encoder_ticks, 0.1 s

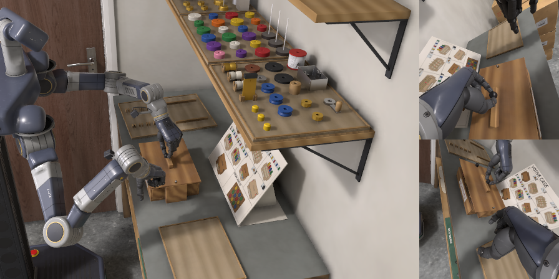R joints 71 55 -49 106 79 -101 -29, 423 -300 972, 0 0 -100, 68 74 0, 42, tips 15 8 124, 15 86 126, 7 43 74, -10 40 66, -21 39 60. L joints 11 78 -72 77 74 -68 1, 525 -86 960, -1 1 -100, -48 88 1, 6, tips 15 -31 124, 16 -58 125, 6 -45 63, -10 -42 56, -22 -42 51. Torso joints 535. Base. Camera 269 -1533 2026, 23 80 -56, 97 -24 5
2854,2671,1487,3251,2948,901,1721,42,15,8,124,15,86,126,7,43,74,-10,40,66,-21,39,60,2173,2939,1229,2923,2885,1275,2059,6,15,-31,124,16,-58,125,6,-45,63,-10,-42,56,-22,-42,51,535,0,0,2048

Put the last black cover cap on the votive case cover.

2854,2672,1488,3251,2949,900,1722,42,15,8,124,15,86,126,7,43,74,-10,40,65,-21,39,60,2064,2958,1232,2824,2869,1299,2069,0,16,-43,121,17,-48,122,6,-45,63,-10,-42,56,-21,-41,52,535,0,0,2048
